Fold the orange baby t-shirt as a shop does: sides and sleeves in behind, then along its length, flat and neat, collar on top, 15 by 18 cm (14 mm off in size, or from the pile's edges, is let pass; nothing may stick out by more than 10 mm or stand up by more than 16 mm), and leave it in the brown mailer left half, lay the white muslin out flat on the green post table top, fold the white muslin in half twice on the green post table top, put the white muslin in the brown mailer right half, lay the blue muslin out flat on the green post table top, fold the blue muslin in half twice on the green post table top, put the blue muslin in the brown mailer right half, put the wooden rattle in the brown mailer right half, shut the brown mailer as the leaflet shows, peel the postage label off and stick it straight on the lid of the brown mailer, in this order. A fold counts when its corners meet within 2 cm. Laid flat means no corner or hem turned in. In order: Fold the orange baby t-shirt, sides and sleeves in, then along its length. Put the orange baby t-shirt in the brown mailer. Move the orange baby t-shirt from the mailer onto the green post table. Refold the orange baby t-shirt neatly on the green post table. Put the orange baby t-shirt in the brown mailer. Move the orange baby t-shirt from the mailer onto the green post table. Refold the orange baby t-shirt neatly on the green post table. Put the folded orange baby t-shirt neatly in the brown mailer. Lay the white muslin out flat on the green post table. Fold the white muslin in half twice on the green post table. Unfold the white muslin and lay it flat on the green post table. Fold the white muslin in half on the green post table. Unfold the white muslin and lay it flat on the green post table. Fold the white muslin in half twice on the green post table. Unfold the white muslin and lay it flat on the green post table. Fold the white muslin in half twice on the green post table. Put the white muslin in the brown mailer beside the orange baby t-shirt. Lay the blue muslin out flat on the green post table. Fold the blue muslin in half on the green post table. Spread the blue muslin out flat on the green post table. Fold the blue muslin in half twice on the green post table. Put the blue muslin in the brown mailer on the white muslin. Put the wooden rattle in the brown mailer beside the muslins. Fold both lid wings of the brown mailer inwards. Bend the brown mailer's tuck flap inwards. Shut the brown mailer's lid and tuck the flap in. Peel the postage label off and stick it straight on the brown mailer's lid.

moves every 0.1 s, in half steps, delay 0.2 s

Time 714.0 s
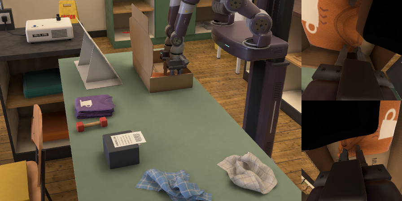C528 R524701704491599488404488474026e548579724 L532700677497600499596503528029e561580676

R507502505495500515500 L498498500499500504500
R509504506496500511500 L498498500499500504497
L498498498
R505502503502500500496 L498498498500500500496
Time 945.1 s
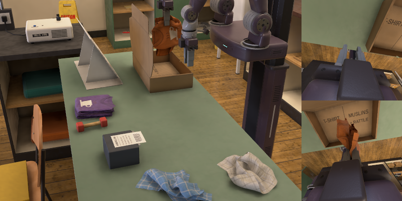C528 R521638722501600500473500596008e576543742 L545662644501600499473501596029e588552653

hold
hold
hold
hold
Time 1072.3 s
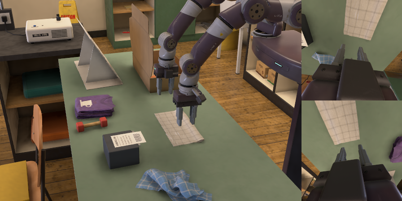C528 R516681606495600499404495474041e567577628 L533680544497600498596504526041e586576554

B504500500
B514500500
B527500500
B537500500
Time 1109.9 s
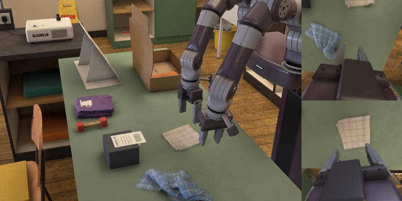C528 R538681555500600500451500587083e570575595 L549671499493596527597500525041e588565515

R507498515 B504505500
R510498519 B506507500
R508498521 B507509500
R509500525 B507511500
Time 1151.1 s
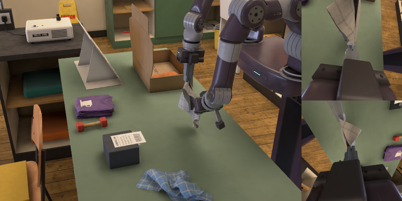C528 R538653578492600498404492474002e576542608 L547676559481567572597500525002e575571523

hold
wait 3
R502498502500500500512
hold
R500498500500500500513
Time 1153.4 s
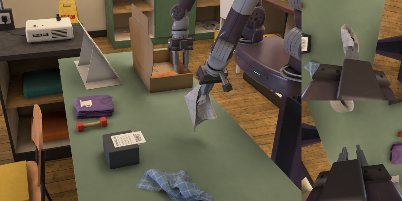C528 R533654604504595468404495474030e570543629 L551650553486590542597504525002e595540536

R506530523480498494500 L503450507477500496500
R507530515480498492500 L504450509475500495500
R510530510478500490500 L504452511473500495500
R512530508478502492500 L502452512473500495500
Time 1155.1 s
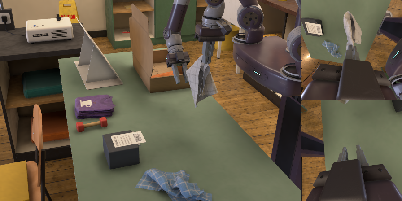C528 R536671612518574436404500474030e552564645 L552625559492600498597509525002e611528548

hold
R502498500
hold
hold
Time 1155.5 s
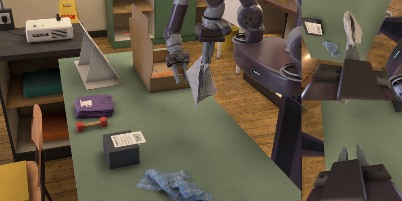C528 R536671611518574436404500474030e552564645 L552626558492600498597509525002e611528548

hold
hold
hold
hold
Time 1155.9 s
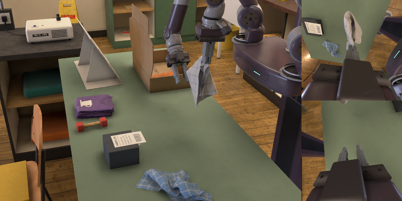C528 R536671612518574436404500474030e552564645 L552626558492600498597509525002e611528548

hold
hold
hold
hold
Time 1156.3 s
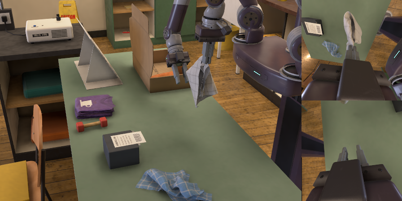C528 R536671612518574436404500474030e552564645 L552626558492600498597509525002e611528548

R505484495
R508470488
R511456484 L504498499
R512446479502500500500
R512438477
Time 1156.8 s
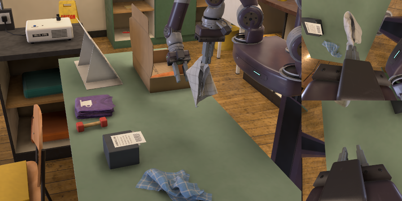C528 R537666610518574436403500474030e556559643 L552626558492600498597509525002e611528548

R514432475502500500497
R514428475
R514430475500498500500
R514436475500498500500
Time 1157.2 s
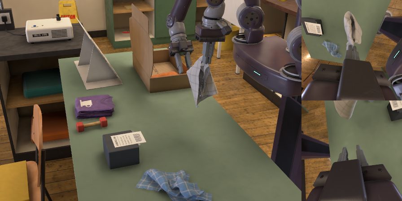C528 R539652605517576437403500474027e566548638 L552626558492600498597509525002e611528548

R512442477500500500500e532458488 Le500502500
R509452484500500500500e519460492 Le502504500
R508466488e511472494
R505482493e504486497 Le498498500
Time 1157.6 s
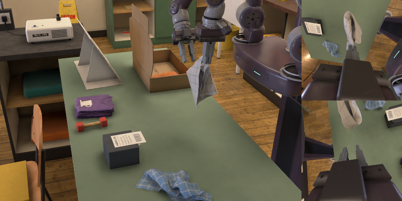C528 R542639600516577438403500474027e574539636 L552626558492600498597508525002e612529548

hold
R502498500
hold
hold
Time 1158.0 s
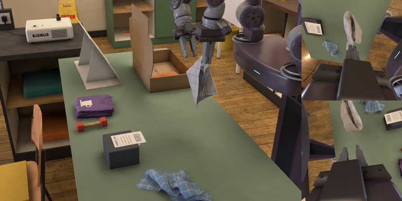C528 R542636599517576438403500474027e574537635 L552626558492600498597509525002e611528548

L502498500500494502500
R502500498 L502498500500486502500
R502502498 L500498500502480500500
R502502498 L500498500502476500500
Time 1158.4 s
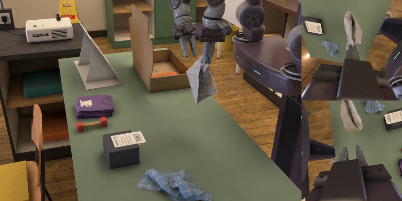C528 R542636599517576438403500474027e574537635 L552625558491600498595509530002e612528548

R500502498 L500500500502470502500
R499502496 L498500500502468502500
R501504496 L498498500502468502500
R502504498498500500497 L500498500504466501500
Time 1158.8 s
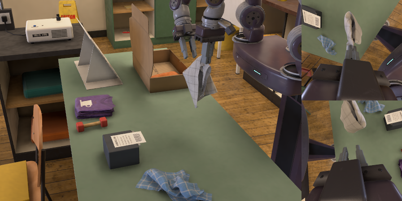C528 R542637598517576438403500474027e573537635 L551626558491600498586509550002e611529548

R500502498 L500498498504466499500
R499502496 L500498498502468500500
R501502496 L500500500502468502500
R502502498 L500500500502466502500
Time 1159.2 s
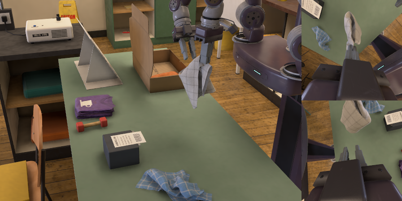C528 R541638598517576437404500474024e572538635 L550625558492600498571507570002e610529548

R502504498 L500498500502466502500
R502504498 L500498500502468502500
R502502498498500498500 L500498500504468501500
R499502496 L500498498504466499500
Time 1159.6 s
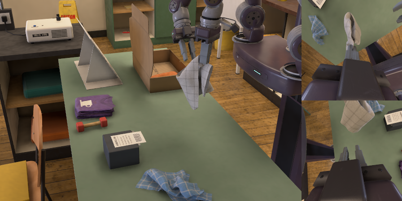C528 R541639597517576437404500474024e571539635 L550626558491600498550506586002e610529548

R499504496 L498498498502466500500
R502504498 L498500498502466502500
R502502498 L500498500502468502500
R502502498 L500498500502468502500
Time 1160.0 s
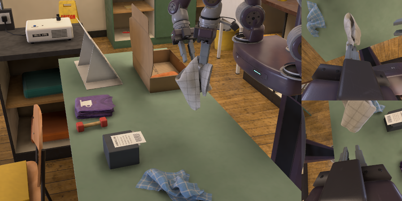C528 R541640596518575436404500474024e570540635 L549626558492600498526504597002e609529548

R502502498498500500500 L500498498502466502500
R502502498 L500498498502466502500
R502504498 L500498500502466502500
R501504496 L500498500504468501500
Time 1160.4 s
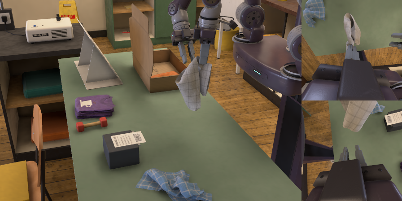C528 R541641596518574435404500474024e569541634 L548625558491600498500502600002e609529548

R501502496 L500498498504468501500
R502502498498500500500 L500500498502466500500
R502504498 L500500498502466500500
R500502498 L500498500502470502500
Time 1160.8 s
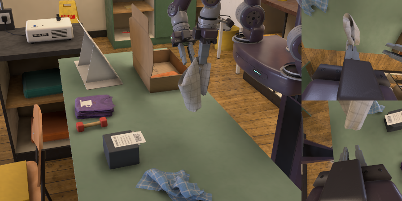C528 R541642595518574435404500474024e568541634 L548626558492600498474500597002e608529548

L502498500502482502500
hold
R504500499
L502498500
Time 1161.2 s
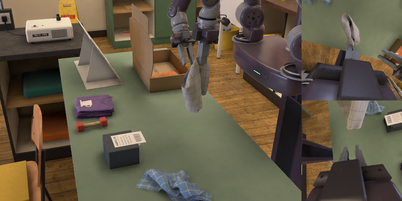C528 R540642595518574435404500474024e567542634 L548626558491600498461498592002e608529548

hold
hold
hold
R502500500 L500498498500484500500
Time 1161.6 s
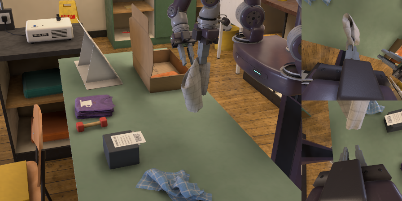C528 R540642595518574435404500474024e567542634 L548626558491600498461498592002e608530548

R502504498 L498498498502470500500
R502504498 L500498498502466502500
R502504498498500500500 L500500498502466502500
R502504498 L500500500502468502500
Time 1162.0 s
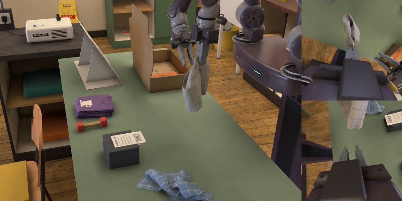C528 R540643595518574435404500474024e567542634 L547625557491600498445497583002e608530548

R502502498 L500498500502468502500
R501502496 L500498498502466502500
R501502496 L500498498504466501500
R502502498 L500498500504468501500
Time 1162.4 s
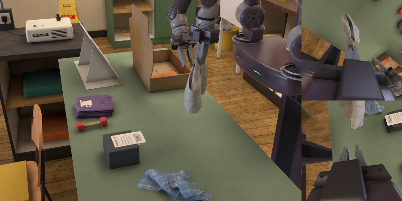C528 R540644594518573434404500474024e566543634 L546626557491600498425495566002e607530548

R502504498498500498500 L500498500502468500500
R502504498 L502498498502466500500
R500502498 L500498498502466502500
R502502498 L500498500502468502500
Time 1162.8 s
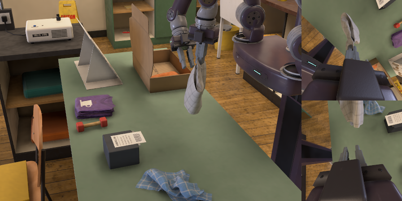C528 R540645594518572433404500474024e564544634 L546626557492600498411494545002e607530548

R504504497 L500498500502468502500
R501504496 L500498498502466502500
R501502496498500500500 L500498498502466502500
R502502498 L500498500502466502500
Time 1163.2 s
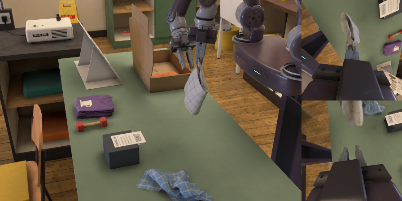C528 R539646593519572433404500474024e563545633 L545626557491600498402492520002e606530548

R502502498 L500498500502468502500
R502502498 L500500498502468502500
R502504498 L500500498504466501500
R500504498 L500498500504466501500
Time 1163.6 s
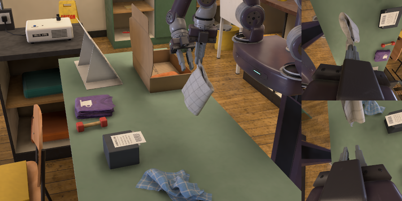C528 R539647592519572433404500474024e562546633 L544626557491600498401491495002e606530548

R500504498498500500500 L500498500502468500500
R502502498 L500498498502468500500
R502502498 L500498498502468502500
R501502496 L500498500502470502500
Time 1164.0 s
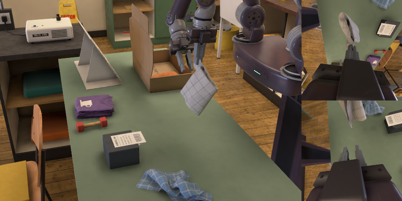C528 R539649592519571432404500474024e561547633 L544626557492600498405492469002e605531548

R501502496 L502498500502472502500
R502502498 L502498498502478502500
L500498498500484500500
R502500500 L500498500500492500500
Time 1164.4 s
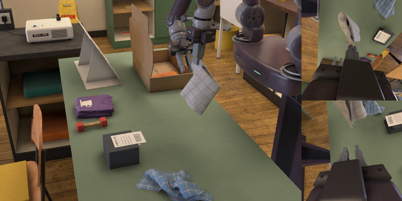C528 R538649591519571432404500473024e561548633 L543626556491600498414491450002e605531548

hold
hold
hold
L504500499500498500500
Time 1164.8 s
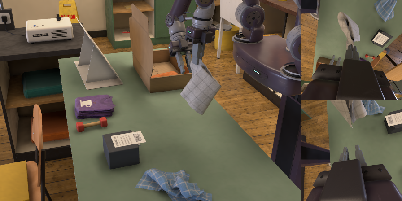C528 R538650591519571432404500473024e561548633 L543625557491600498416491447002e605531548

hold
L502498500
hold
hold
